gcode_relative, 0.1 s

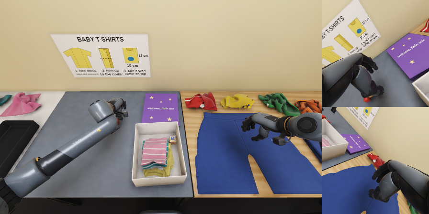R 427 -372 243, 0 -1 -100, 97 26 0, 30, tips 17 24 123, 26 70 125, 6 70 124, -15 70 121. L 602 212 162, 15 -3 -99, -99 -1 -15, 51, tips 17 -13 123, 27 -81 125, 6 -81 125, -13 -40 67. Base. Head 0 49. Camera 128 0 748, 66 0 -75, 0 -100 0

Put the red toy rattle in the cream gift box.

T2 G91 G1 X5.8 Y10.4 Z-8.5 A0.2 B0.3 C0.0 S52.1
